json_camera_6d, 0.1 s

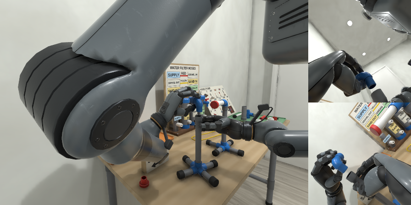R 164 78 519, -99 7 -15, -16 -15 97, 14, tips 17 31 123, 25 61 124, 6 61 124, -14 61 121. L 146 -5 521, 89 -9 44, -2 97 22, 18, tips 16 -30 123, 25 -63 124, 6 -64 125, -13 -42 57. Camera 351, -4 -99 -16
{"right": {"position": [0.164, 0.078, 0.519], "rotation": [-0.043, -0.986, -0.161, -0.163, -0.152, 0.975], "gripper": 0.014, "thumb": [0.017, 0.031, 0.123], "index": [0.025, 0.061, 0.124], "middle": [0.006, 0.061, 0.124], "ring": [-0.014, 0.061, 0.121]}, "left": {"position": [0.146, -0.005, 0.521], "rotation": [0.447, 0.207, -0.871, -0.016, 0.975, 0.223], "gripper": 0.018, "thumb": [0.016, -0.030, 0.123], "index": [0.025, -0.063, 0.124], "middle": [0.006, -0.064, 0.125], "ring": [-0.013, -0.042, 0.057]}}

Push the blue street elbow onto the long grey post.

{"right": {"position": [0.165, 0.081, 0.520], "rotation": [-0.048, -0.987, -0.154, -0.163, -0.144, 0.976], "gripper": 0.000, "thumb": [0.025, 0.075, 0.099], "index": [0.023, 0.034, 0.112], "middle": [0.006, 0.048, 0.118], "ring": [-0.013, 0.054, 0.118]}, "left": {"position": [0.145, 0.002, 0.522], "rotation": [0.410, 0.200, -0.890, -0.002, 0.976, 0.218], "gripper": 0.003, "thumb": [0.023, -0.073, 0.099], "index": [0.023, -0.038, 0.113], "middle": [0.006, -0.039, 0.112], "ring": [-0.013, -0.041, 0.058]}}
